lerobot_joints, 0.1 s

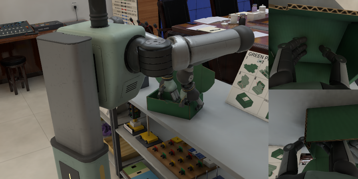R joints 94 28 -119 114 -56 -33 73, 533 -103 40, 45 7 -89, -13 99 1, 14, tips 0 -16 143, 23 17 145, 0 15 145, -23 13 144. L joints 92 14 -114 88 -65 2 81, 529 49 20, 1 -1 -100, -13 99 -1, 33, tips 0 25 144, 23 -26 146, 0 -25 146, -23 -26 146. Torso joints 731. Base. Camera -689 -826 738, 68 62 -38, 65 -75 -7
{"right_j1.pos": 93.8, "right_j2.pos": 28.5, "right_j3.pos": -118.7, "right_j4.pos": 113.9, "right_j5.pos": -55.7, "right_j6.pos": -33.2, "right_j7.pos": 72.7, "right_grip.pos": 11, "right_thumb_x.pos": 0.0, "right_thumb_y.pos": -16.3, "right_thumb_z.pos": 143.4, "right_index_x.pos": 23.0, "right_index_y.pos": 17.0, "right_index_z.pos": 145.0, "right_middle_x.pos": 0.0, "right_middle_y.pos": 15.4, "right_middle_z.pos": 145.0, "right_ring_x.pos": -23.0, "right_ring_y.pos": 12.9, "right_ring_z.pos": 144.3, "left_j1.pos": 91.7, "left_j2.pos": 13.7, "left_j3.pos": -114.3, "left_j4.pos": 87.5, "left_j5.pos": -65.3, "left_j6.pos": 2.1, "left_j7.pos": 81.3, "left_grip.pos": 26, "left_thumb_x.pos": 0.0, "left_thumb_y.pos": 25.4, "left_thumb_z.pos": 143.8, "left_index_x.pos": 23.0, "left_index_y.pos": -25.7, "left_index_z.pos": 146.0, "left_middle_x.pos": 0.0, "left_middle_y.pos": -25.5, "left_middle_z.pos": 146.2, "left_ring_x.pos": -23.0, "left_ring_y.pos": -26.2, "left_ring_z.pos": 146.3, "t1.pos": 731.0, "forward.pos": 0.0, "left.pos": 0.0, "turn_left.pos": 0.0}

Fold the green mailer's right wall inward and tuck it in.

{"right_j1.pos": 93.8, "right_j2.pos": 28.4, "right_j3.pos": -118.7, "right_j4.pos": 113.7, "right_j5.pos": -55.7, "right_j6.pos": -33.2, "right_j7.pos": 72.5, "right_grip.pos": 0, "right_thumb_x.pos": 0.0, "right_thumb_y.pos": 3.3, "right_thumb_z.pos": 134.4, "right_index_x.pos": 23.0, "right_index_y.pos": 7.8, "right_index_z.pos": 142.8, "right_middle_x.pos": 0.0, "right_middle_y.pos": 8.1, "right_middle_z.pos": 143.0, "right_ring_x.pos": -23.0, "right_ring_y.pos": 5.5, "right_ring_z.pos": 142.3, "left_j1.pos": 90.9, "left_j2.pos": 13.6, "left_j3.pos": -114.8, "left_j4.pos": 87.1, "left_j5.pos": -64.8, "left_j6.pos": 1.8, "left_j7.pos": 81.0, "left_grip.pos": 27, "left_thumb_x.pos": 0.0, "left_thumb_y.pos": 25.9, "left_thumb_z.pos": 144.3, "left_index_x.pos": 23.0, "left_index_y.pos": -25.0, "left_index_z.pos": 146.7, "left_middle_x.pos": 0.0, "left_middle_y.pos": -25.6, "left_middle_z.pos": 146.7, "left_ring_x.pos": -23.0, "left_ring_y.pos": -25.2, "left_ring_z.pos": 145.9, "t1.pos": 730.3, "forward.pos": 0.1, "left.pos": 0.2, "turn_left.pos": 0.0}
